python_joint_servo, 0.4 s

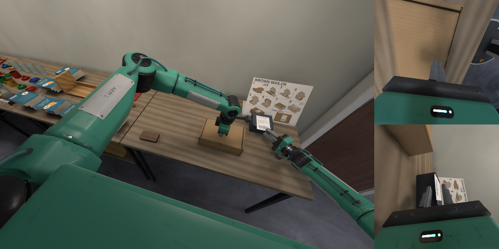R joints 33 48 -59 74 11 27 -47, 706 -286 79, 74 67 -8, 6 5 100, 26. L joints 91 8 -115 84 92 -65 -17, 587 -32 117, 3 1 -100, -100 5 -2, 0. Torso joints 775. Base. Camera 130 20 711, 61 19 -77, 29 -96 0
right.servo_j([0.579, 0.838, -1.033, 1.292, 0.190, 0.473, -0.812])
right.gripper.move(0.026)
left.servo_j([1.584, 0.137, -2.010, 1.458, 1.605, -1.136, -0.302])
left.gripper.move(0.000)
torso.move(0.775)
base.move(0.000, 0.000, 0.000)

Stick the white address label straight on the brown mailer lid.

right.servo_j([0.602, 0.807, -1.044, 1.264, 0.180, 0.464, -0.804])
left.servo_j([1.584, 0.137, -2.010, 1.459, 1.605, -1.136, -0.301])
